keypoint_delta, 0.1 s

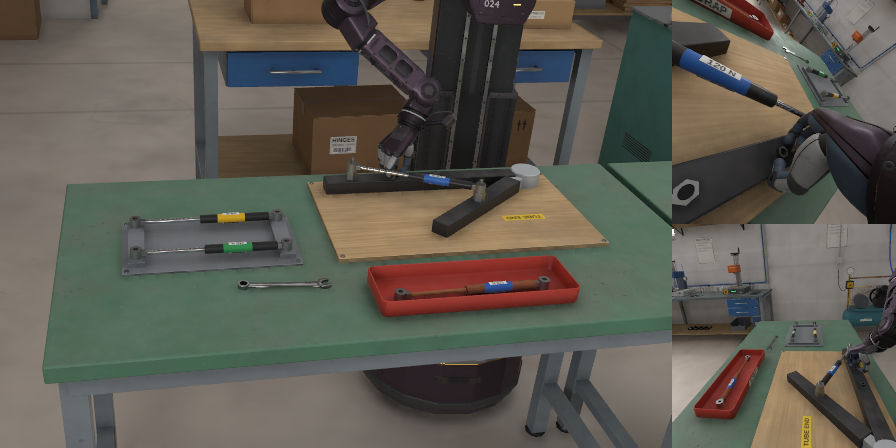R 188 816 1723, 0 100 0, -64 0 -77, 12, tips 14 22 90, 14 57 91, 5 37 62, -8 34 56, -18 33 50. Base. Camera 843, 3 48 88, 100 -6 0

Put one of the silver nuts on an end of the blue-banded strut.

R500501500498500498503500504t500505500i500496501m500500499r500500500l501500500 B500500500
